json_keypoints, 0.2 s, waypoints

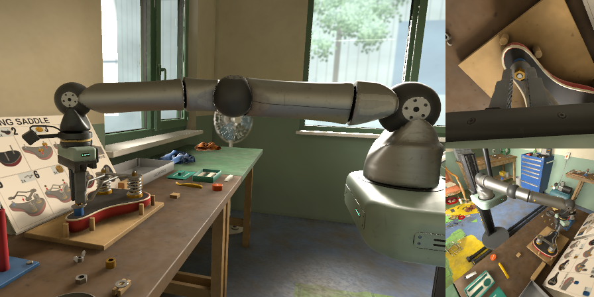R 754 164 93, 0 0 -100, 87 -49 0, 18. Base. Camera 270 707 313, 24 -96 -15, -97 -25 3
{"arm": {"points": [754.2, 163.6, 213.1, 737.4, 173.2, 93.1, 770.7, 154.5, 93.0]}, "base": [0.0, 0.0, 0.000]}

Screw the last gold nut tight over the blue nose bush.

{"arm": {"points": [754.3, 163.7, 215.1, 736.1, 157.5, 95.1, 772.1, 170.2, 95.0]}, "base": [0.0, 0.6, 0.000]}
